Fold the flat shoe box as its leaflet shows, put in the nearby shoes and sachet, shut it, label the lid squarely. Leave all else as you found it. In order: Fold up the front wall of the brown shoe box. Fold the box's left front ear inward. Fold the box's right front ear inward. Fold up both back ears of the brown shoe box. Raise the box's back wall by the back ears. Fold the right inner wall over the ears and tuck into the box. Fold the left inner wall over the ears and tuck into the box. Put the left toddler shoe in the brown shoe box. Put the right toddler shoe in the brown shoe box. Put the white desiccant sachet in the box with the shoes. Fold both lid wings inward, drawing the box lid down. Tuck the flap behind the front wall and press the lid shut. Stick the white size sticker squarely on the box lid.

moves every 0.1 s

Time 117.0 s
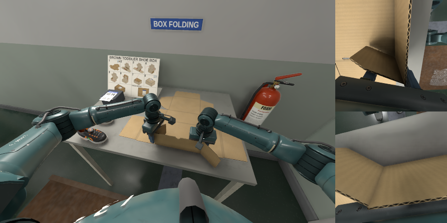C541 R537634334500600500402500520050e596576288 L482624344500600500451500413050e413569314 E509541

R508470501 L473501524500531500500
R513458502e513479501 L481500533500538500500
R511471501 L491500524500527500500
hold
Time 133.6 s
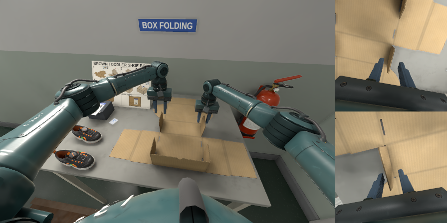C541 R547622369499600495401500514034e577561302 L490602368498599489401500515036e435552323 E509541

hold
hold
hold
hold
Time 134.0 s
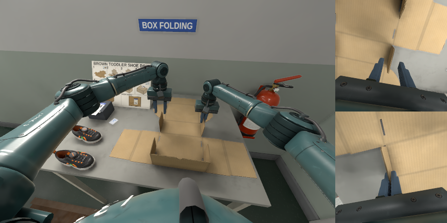C541 R547622369499600495401500514003e577561302 L490602368498599489401500515036e435552323 E509541

hold
hold
R500497498505501499500e515497496 L499495493494500501500
R499494496510501498500 L498490487487500501500
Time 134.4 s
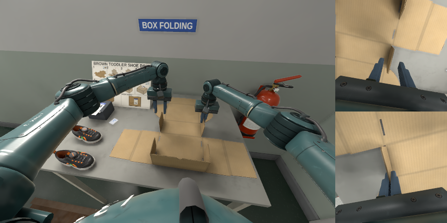C541 R547622368500600497401500515002e579560302 L490602367498599486401500515036e435552323 E509541

R499492493514500498500 L498487483484500502500
R499491492516500498500 L497489484484500502500
R499491491518500497500 L498493490490500501500
R499491490519499497500
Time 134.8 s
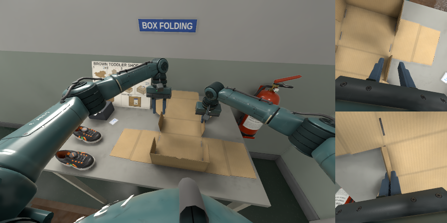C541 R547618365503598519401500516002e592561296 L489598361496594467401500515036e440551324 E509541

R498492488519499497500
R498493488519499497500
R498494488519500497500
R498494487520500496500 L500500500
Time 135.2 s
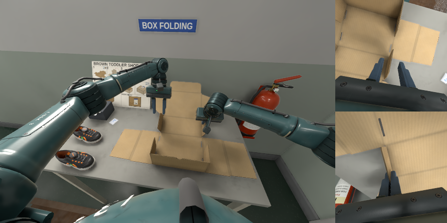C541 R546616361506591541401500515002e602562289 L489598361496594467401501515036e440551324 E509541

R498495487519500496500e514503488
R498497489516499497500
R499498494510499498500
hold
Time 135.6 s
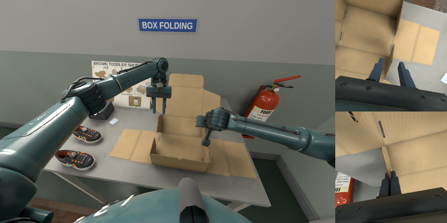C541 R545613356509578562401500515002e606563285 L489597361495594467401500515036e440551324 E509541

R500500500502500500500
hold
hold
L500522500
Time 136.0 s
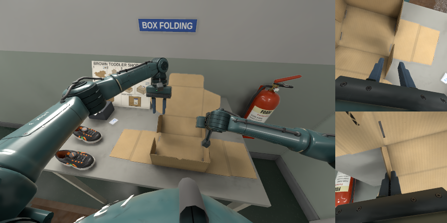C541 R545613355509577563401500515002e606564285 L489597361495594467401500515036e440551324 E509541

L500541499499501501500e504516497
L500541499e505515497
L501523500500500500500
L500511500
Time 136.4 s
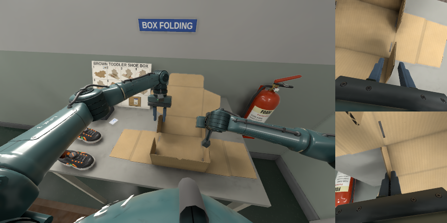C541 R545613355509577563401500515002e606564285 L489610361494594466401500516036e442556323 E509541

hold
hold
hold
L500500500500500500464
hold
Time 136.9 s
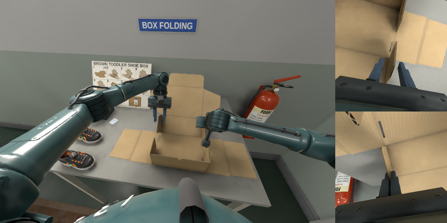C541 R545613355509577563401500515002e606564285 L489612361495594466401500515034e442557323 E509541

hold
hold
hold
hold
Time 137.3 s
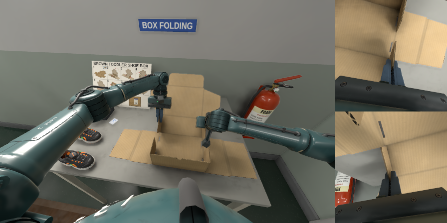C541 R545613356509577563401500515002e606564285 L489612361495594466401500516003e442557323 E509541

hold
hold
R501500500501500499518
hold
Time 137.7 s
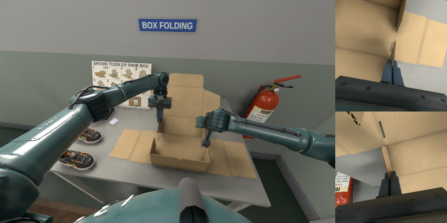C541 R545613356509577563401500514007e606564285 L489612361495594466401500516002e442557323 E509541

hold
hold
R498489494 L500500498505500499500
R497470483 L500500493512500498500
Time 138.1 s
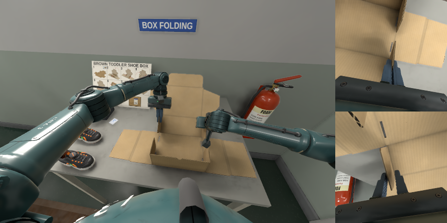C541 R545612355509577564401500514020e607563285 L489612360495594467401500515002e440557323 E509541

R504463472496500503500 L498500489518500497500
R518474464489500508500 L498501487520500497500
R530488459483499512500 L498502487519500497500
R536494456480499514500e539481453 L499503486519500497500
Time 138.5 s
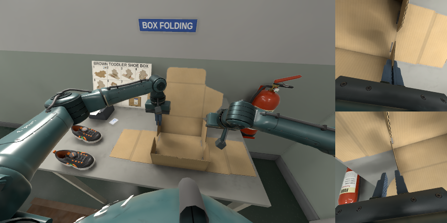C541 R552601341502585553401493514020e617557276 L488613355499600493401500515002e424558320 E509541

R538497461481498515500 L499503487519500497500
R542501471484497516500 L498504487519500498500
R546506480488496516500 L498506488518500498500e480501492
R548509486490495517500 L498507488519501498500
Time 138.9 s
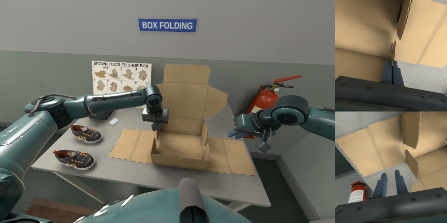C541 R569602328480593532404475514020e629552254 L487614350503598519401500514002e413559316 E509541

R548509488490495517500 L499507489519501498500
R548509489490495516500 L498508489518500498500
R549509489491495516500 L499507492514500498500
R549509488491495516500 L499503496508500499500
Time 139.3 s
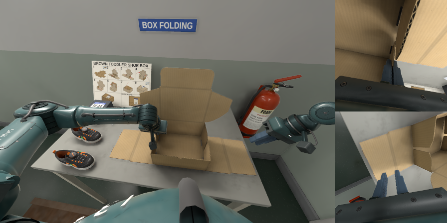C541 R586605324460590518411457512020e633550242 L486617346506591541401500515002e408562313 E509541

R537506491493496512500
R518503496497498506500
R503501499499499502500 L500501501
hold
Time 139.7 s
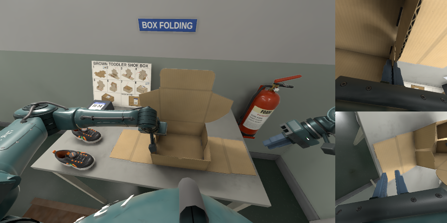C541 R599607321446584510417445513020e633551241 L486617345506589544401500515002e408562313 E509541

hold
R503503503500499500480 L495499501499500491500
R506505506500498501500 L490499502498500482500
R506506507500498502500 L487501503497500478500
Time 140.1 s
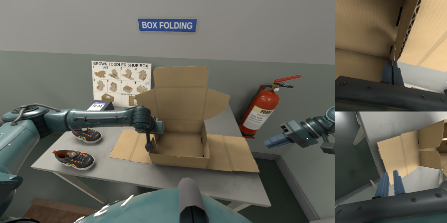C541 R600608322445583508418445511008e632552243 L484617346517589542402512515002e401562309 E509541

R504507507500498502500 L488502502498500480500
R492510506 L493501501499500487500
R478512505 L498500500500500494500
R468510505500500503500
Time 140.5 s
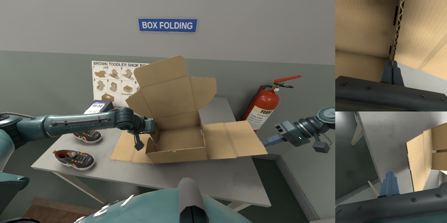C541 R597612325444582507418443510000e631554246 L482618346534585540406530515002e392563301 E509541

R467506504500500505500e498502506
R478501503501500504500e499500504 L500500500
hold
hold
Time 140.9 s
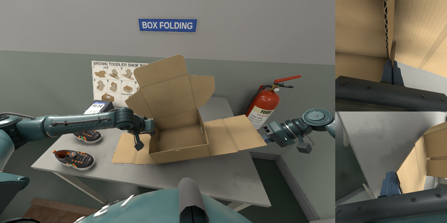C541 R588613326440579508421439509000e631555248 L481618346534585540406530515002e392563301 E509541

hold
hold
R499502500499500499540 L505499500501500507500e511498511
R497504500499500498540 L509498499502500515500e524497522
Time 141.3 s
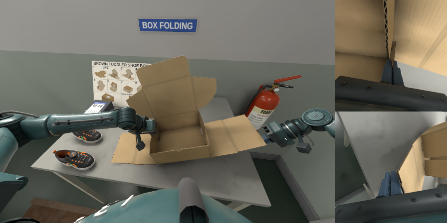C541 R588614326440580507421440510007e631555248 L483618346528587540404524515002e393563302 E509541

R493503501500500500540 L512498499503500518500
R489500501501500504540 L511499499503500516500
R482493502501500508540 L507499499502500512500
R477486503501500509540 L504499499502500508500
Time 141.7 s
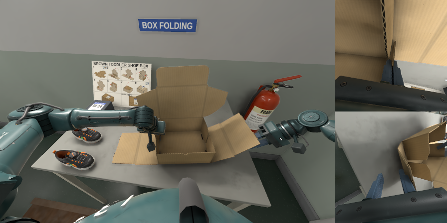C541 R582613326435575508425434509043e630556249 L486617346509590543401503515002e406562312 E509541

R470482504501500510539 L502500500501501505500
R464481505501500511500
R458483506502500512500
R454485506502500512500
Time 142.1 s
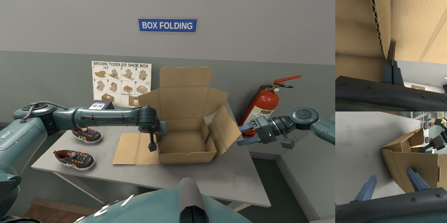C541 R566606328424564510436423508078e629558251 L486617346507590543401500515002e408562313 E509541

R450488506501500509500
R450491507e492505519
R455497506500500500500e492501521
R464502505500500496500e492500520
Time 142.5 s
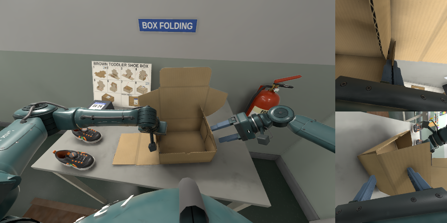C541 R547603331421561510440421507078e626560258 L486617346507590543401500515002e408562313 E509541

R473508503499500491500 L501500499501500500500
R478511503498500486500 L501499499
R485514502497500483500
R490515501497500481500
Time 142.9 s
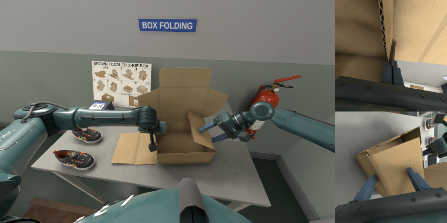C541 R539607332435575507425434509078e622559267 L486618346506590544401500514002e408562313 E509541

R495516500498501480500
R497515500498501480500
R500514500497500481500
R502513500497500481500
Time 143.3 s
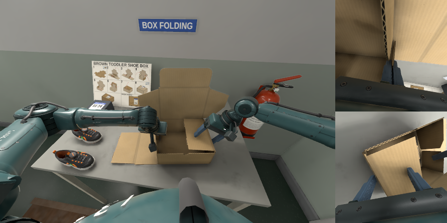C541 R538612332458590505410457511078e617555277 L486618345506590544401500514002e408562313 E509541

R504511500498500480500
R505509500498500480500
R506508500497500480500
R507508499497500481500e481490520
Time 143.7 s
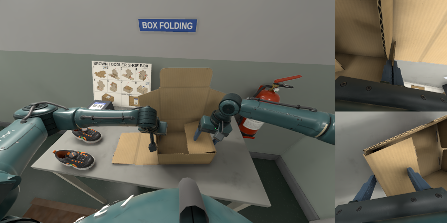C541 R540615332481598502403481512078e610552285 L486617345507590544401500515002e408562313 E509541

R508507499498500483500e484490516
R508507499498500485500
R506505499498501491500
R503502499499500496500
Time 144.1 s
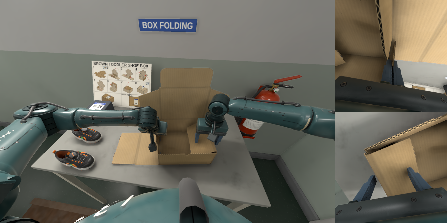C541 R542617332501600500401501513078e604549291 L487617345507590543401500516002e408562313 E509541

R502501499500500499500
hold
R502504500500499499460
R507519502499492493460
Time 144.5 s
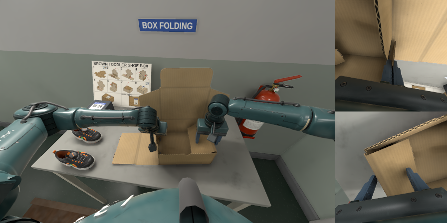C541 R543619332503600500401503511069e604549291 L487617345507590543401500516002e408562313 E509541

R512533503498486488460
R510528502499489489460
R505513501500495492460
R503503500500499496466
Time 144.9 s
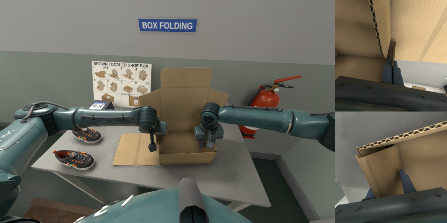C541 R546627333515599501401515498041e599552294 L487618345507590543401500516002e408562313 E509541

R503502499
R503502498
R501501499
R501500499
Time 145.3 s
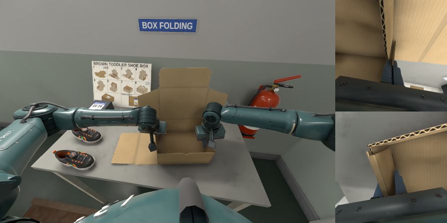C541 R546626333513599501401513498017e601552293 L486618346506590543401500514002e408562313 E509541

hold
R500501500499500498500
R500504500499500500500
R499509500499501501500
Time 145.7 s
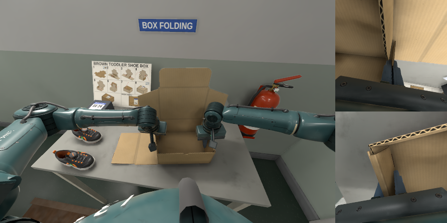C541 R546626333510600501401510498015e601553292 L486618346506590543401500514002e408562313 E509541

R499515499499501501500
R500520499
R501522499
R501520499e493505504
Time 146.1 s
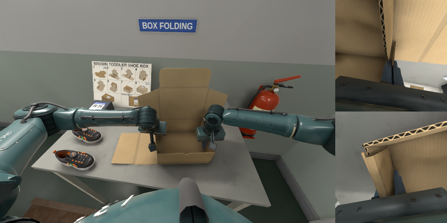C541 R546630333507600501400507498014e602555292 L486618346506590543401500514002e408562313 E509541

R501519499
R501519499
hold
hold
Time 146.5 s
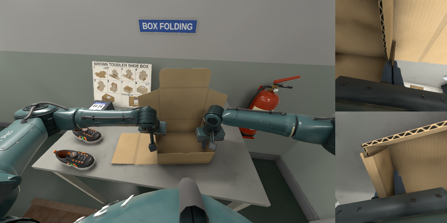C541 R546630334507600501400507498014e602554293 L486618346506590543401500514002e408563314 E509541

hold
hold
R501512498499501499493 L503480496501501500520
R500507498499501500500 L499463492499501499500
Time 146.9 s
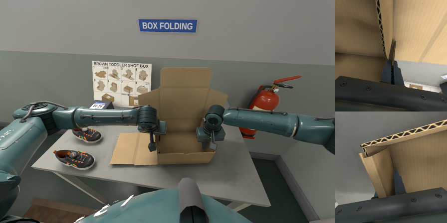C541 R545630333505600501400505497013e602554292 L486613345506590544401499514008e408562313 E509541

R501503498499501501500 L484458489494497493500
R503500499499501501500 L463472487487492489500e455481475
R502498499500501500500 L453480488484490487500
R500498500500501501500 L453485490484492487500
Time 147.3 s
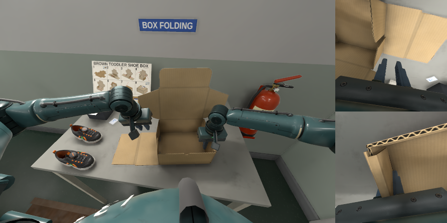C541 R546630332501600501400501498009e604555290 L471601339516595528401516503022e393554305 E509541

L454495493487496487500
R500499501 L454503496491500487500
R499499500500500500500 L454508498493502487500
R500499500 L456508499493503487500
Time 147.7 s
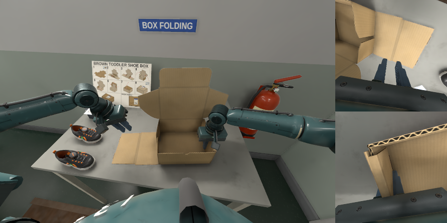C541 R546630332501600500400501498009e604555290 L455602338531593516405532499022e376551285 E509541

L456507499493503488500
R500500501500500501500 L455507499493503488500
L455508498494503487500
R500500500 L458507498494503488500
